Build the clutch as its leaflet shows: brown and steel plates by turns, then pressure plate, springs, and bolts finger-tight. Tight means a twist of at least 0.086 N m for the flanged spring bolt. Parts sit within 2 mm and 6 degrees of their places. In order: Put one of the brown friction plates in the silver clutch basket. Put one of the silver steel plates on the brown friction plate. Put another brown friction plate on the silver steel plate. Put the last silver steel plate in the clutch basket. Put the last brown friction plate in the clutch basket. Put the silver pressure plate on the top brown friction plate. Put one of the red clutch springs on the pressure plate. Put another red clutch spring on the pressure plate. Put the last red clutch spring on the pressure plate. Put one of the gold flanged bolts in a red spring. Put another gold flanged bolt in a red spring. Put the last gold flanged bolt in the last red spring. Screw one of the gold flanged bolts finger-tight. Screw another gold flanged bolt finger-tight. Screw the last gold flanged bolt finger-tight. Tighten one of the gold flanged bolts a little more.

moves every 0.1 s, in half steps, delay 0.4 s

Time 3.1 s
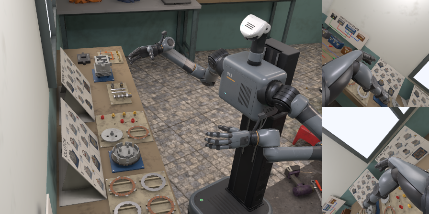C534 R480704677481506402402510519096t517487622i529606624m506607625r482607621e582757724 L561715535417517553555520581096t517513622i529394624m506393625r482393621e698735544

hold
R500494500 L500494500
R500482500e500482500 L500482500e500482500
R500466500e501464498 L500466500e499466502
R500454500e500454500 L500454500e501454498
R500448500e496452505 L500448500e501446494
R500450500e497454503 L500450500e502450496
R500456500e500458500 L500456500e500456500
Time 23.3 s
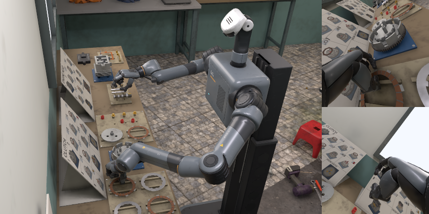C534 R451737650440576474431434470014t517526608i526567609m506544575r487540567e579721703 L463784534500600500560500420008t517471607i525437609m506456575r487459567e552711478

Lt501499499i500502498m500500499r500500499
Lt501498499i500503498m500500497r500500497
Lt501496499i500504498
Lm500500497r500500497
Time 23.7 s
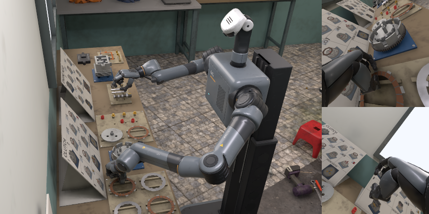C534 R451737650440576474431434470014t517526608i526567609m506544575r487540567e579721703 L463784534500600500560500420005t517470608i525441610m506456575r487459567e552711478

Lt501495499i500505498m500500497r500500497
Lt501494498i500506497m500500497r500500497
Li500507497m500500497r500500497
hold
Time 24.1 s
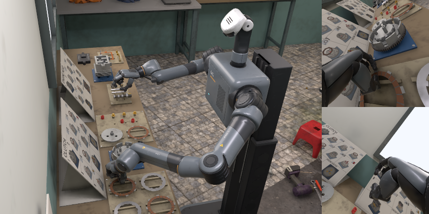C534 R451736650440576474431434470014t517526608i526567609m506544575r487540567e579721704 L463784534500600500560500420005t517470607i525441609m506456572r487459564e552711478

L500498500t501493498m500500497r500499497
L500492500
L500478504500498500500m500500497r500499498
L499462508500496500500
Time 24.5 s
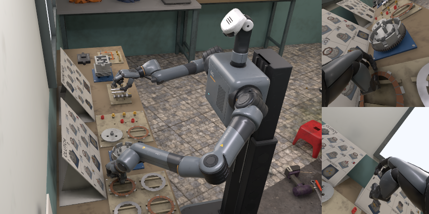C534 R451736650440576474431434470014t517526608i526567609m506544575r487540567e579721704 L463784534500600500560500420005t517470607i525442609m506456568r487459560e552711478

L498444518500490500500
L497428530500482500500m500499499r500499499e499474490
L495426548500472500500e492480497
L492436568500462500500
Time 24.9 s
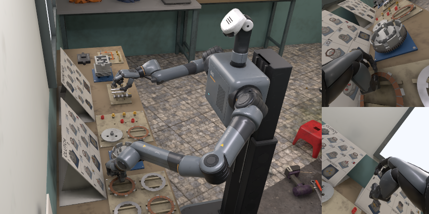C534 R451737650440576474430435470014t517526608i526567609m506544575r487540567e579721703 L463782534500600500561500421004t517470608i525442609m506456566r487458558e553710477

L490452585500456500500
L486468601500452500500
L486484601500454500500
L489496591500462502500
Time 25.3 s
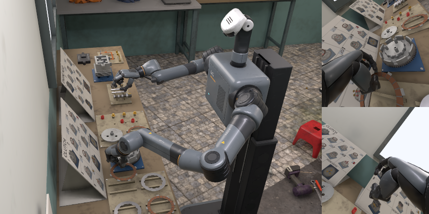C534 R451736650440576474431434470014t517526608i526567609m506544575r487540567e579721703 L462767543500600500574500433005t517470608i525442609m506455564r486457557e552706476

L491504573500474502500
L495510552500486500500
L497512532
L498510518
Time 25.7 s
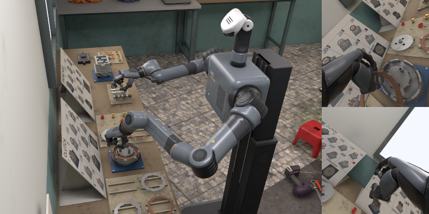C534 R451737650440576474430435470014t517526608i526567609m506544575r487540567e579721703 L459760561500600499591499458005t517470608i525442609m506455564r486457557e544712486

L499506508
L500502504
hold
hold
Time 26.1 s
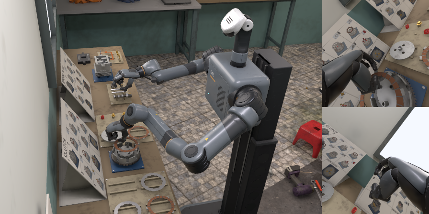C534 R451737651440576474430435470014t517526608i526567609m506544575r487540567e579721703 L458762574500600499595499470005t517470608i525442609m506455564r486457557e538716496

hold
L500500500504498504500
L500504500507498507500
L500510498513498511500
L500514498517496516500
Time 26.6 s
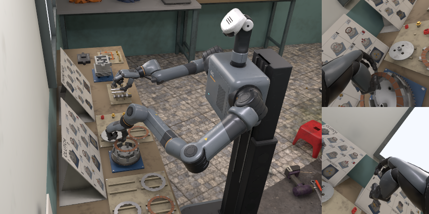C534 R451737650440576474431434470014t517526608i526567609m506544575r487540567e579721703 L457763575500600499595500470005t517470608i525442609m506455564r486457557e538717497

L500518498513496513500
L500520500509498509500e517516494
L500522500
L500522500
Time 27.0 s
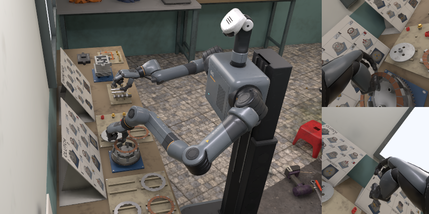C534 R451737650440576474431434470014t517526608i526567609m506544575r487540567e579721703 L457764575495600505596506471005t517470608i525442609m506455564r486457557e541720496

L500518500
L500516500t501495498i499505498
L500512500t501498499i500502499
L500506500t500501500i500499500
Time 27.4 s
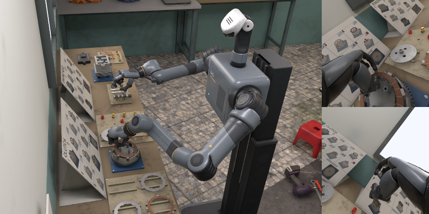C534 R451737650440576474431435470014t517526608i526567609m506544575r487540567e579721704 L457768575488599512595515474005t517470608i525442609m506455564r486457557e545724494

Lt500502500i500498500
Lt500503500i500497500
Lt500503500i500496500m500500501
Lt501505500i501492500m500501505r500501504
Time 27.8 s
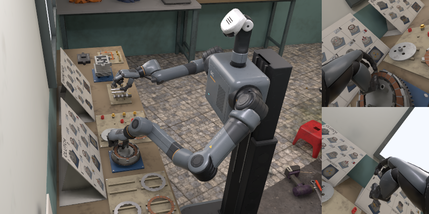C534 R451736650440576474431435470014t517526608i526567609m506544575r487540567e579721704 L457772575488598512595515474005t517470608i525442610m506455564r486457557e545725495

Lt501502500m500500506r500503506
Li500496500m500500506r500502507
Lm500500506r500501505
Lr500500504
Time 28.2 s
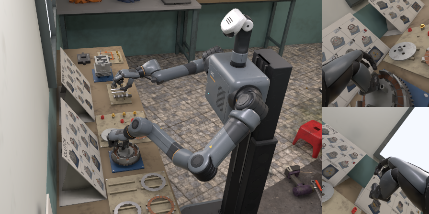C534 R451737650440576474431434470014t517526608i526567609m506544575r487540567e579721704 L456772575488598512595515474009t517472608i525439609m506455564r486457557e545725495

hold
L500492500m500500501
L500484500m500500501r500500501
L500470496
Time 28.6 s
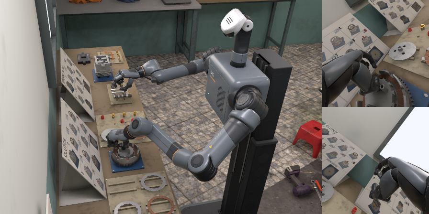C534 R451737650440576474431434470014t517526608i526567609m506544575r487540567e579721704 L456772575488599512595515474014t517474608i526433610m506456572r487460564e545725495

L501460490500498500500
L504458474500494500500
L507462452500490500500
L507476426500486498500
